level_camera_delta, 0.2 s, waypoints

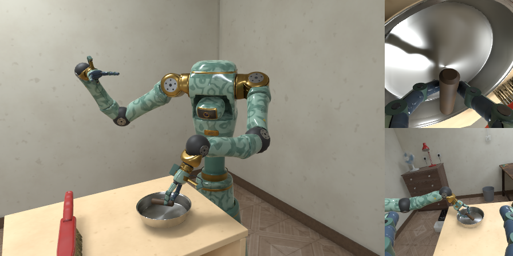R -308 89 1031, 68 7 -73, -73 17 -66, 83, tips 0 -50 96, 0 49 97. L -70 403 720, -48 84 -24, -32 -42 -85, 11, tips 0 11 96, 0 -11 97. Camera 449, 0 26 97, 100 1 0

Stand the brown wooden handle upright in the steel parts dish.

R501500500500500500500 L498490498455560496489t500492497i500512495
